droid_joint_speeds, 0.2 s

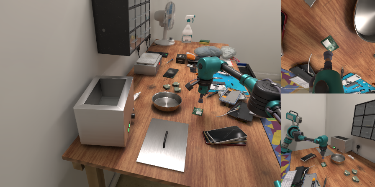R joints 137 88 -101 30 -92 91 -118, 289 -712 63, 1 0 -100, 86 -51 0, 40. Torso joints 293. Camera 356 98 554, 23 -83 -50, -96 -27 0

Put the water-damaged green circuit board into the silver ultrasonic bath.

[-0.22, 0.03, -0.11, 0.06, 0.28, -0.18, 0.03, 0.00, 0.000]
